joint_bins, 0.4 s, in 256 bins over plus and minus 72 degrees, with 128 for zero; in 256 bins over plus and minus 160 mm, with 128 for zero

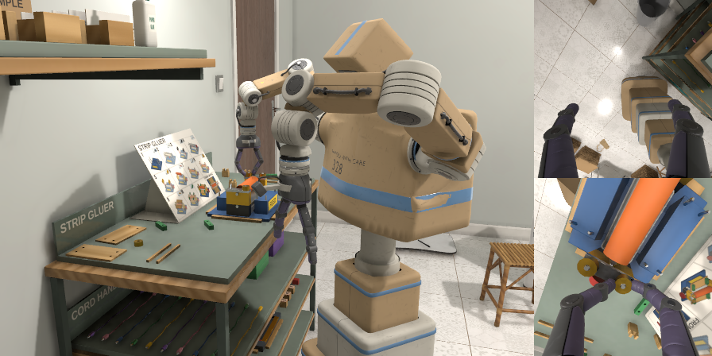R joints 33 128 -53 108 -64 26 102, 137 -625 939, 0 0 -100, 97 -25 0, 19, tips 0 -18 146, 0 18 146. L joints 125 27 -106 101 -84 29 -109, 391 219 995, 0 0 -100, 0 -100 0, 126, tips 0 75 146, 0 -74 147. Torso joints 443. Base. Camera 814 1007 1354, -41 -88 -24, -91 42 -1

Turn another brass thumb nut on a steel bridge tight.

130 127 128 128 126 127 145 6 128 130 127 128 126 126 128 128 128 128 128 128 128 255 128 128 128 128 128 128 128 128 128 128
